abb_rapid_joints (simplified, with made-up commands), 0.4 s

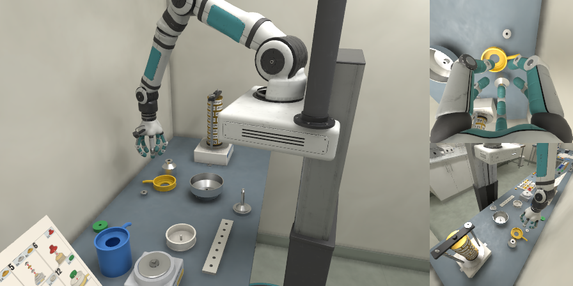R joints 12 58 94 0 28 41, 593 -110 187, 0 0 -100, 61 -79 0, 51, tips 0 -33 146, 31 -10 146, 20 27 146, -19 27 147, -31 -11 146. Torso joints 918. Base. Camera -96 858 749, 35 -84 -41, -92 -39 1
MoveAbsJ [11.6,58.0,94.2,-0.5,27.7,40.9], v10, fine, tool0;
g_MoveTo 50.5;
Set_thumb [0.0,-33.1,146.1];
Set_index [31.1,-10.3,146.3];
Set_middle [19.7,27.0,146.3];
Set_ring [-19.4,27.0,146.7];
Set_little [-31.4,-10.5,146.3];
Set_torso [918.5];
Set_base [0.0,0.0,0.0];

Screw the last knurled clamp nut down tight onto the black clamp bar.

MoveAbsJ [5.9,69.7,85.9,-0.1,24.1,33.0], v300, fine, tool0;
Set_thumb [0.0,-32.4,145.8];
Set_index [31.1,-10.9,146.0];
Set_middle [20.3,26.6,146.5];
Set_ring [-19.6,27.0,146.6];
Set_little [-31.1,-11.2,146.4];
Set_base [-0.1,-0.2,0.0];
